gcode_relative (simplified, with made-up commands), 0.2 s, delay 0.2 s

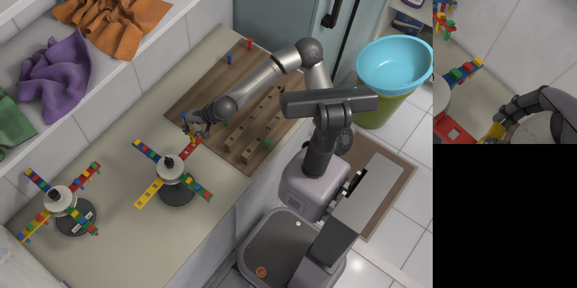R 451 86 1029, -1 26 -97, 100 6 1, 17, tips 13 24 104, 19 54 105, 5 54 105, -8 36 47. Base. Camera -103 554 2282, 33 -34 -88, -77 -63 -4

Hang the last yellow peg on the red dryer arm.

G91 G1 X0.0 Y0.0 Z0.0 A0.0 B0.0 C0.0 S2.2
